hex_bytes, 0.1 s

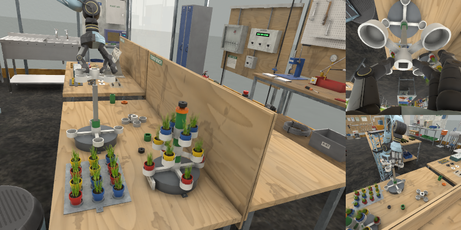R -360 246 1115, 13 94 -31, 93 0 37, 42, tips 0 -34 175, 30 96 176, 0 32 178, -30 96 176. Camera 1408, 4 37 93, 99 -10 0

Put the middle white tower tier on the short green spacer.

8277FA863800800800D16800800800800800800800800800800800800
